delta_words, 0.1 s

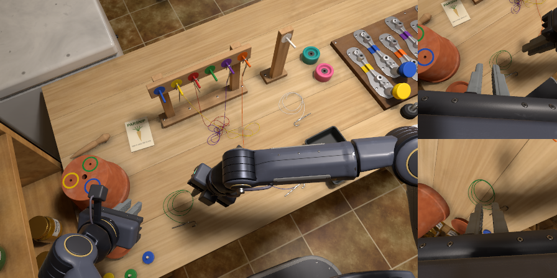R -70 788 193, -44 90 0, 81 39 -44, 15. L -210 674 141, 15 82 56, 97 0 -26, 15. Camera 879, -5 91 41, 100 6 0

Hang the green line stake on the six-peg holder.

R left 11 down 8 near 14 tipnear 7 cw 7 tipleft 1 L right 0
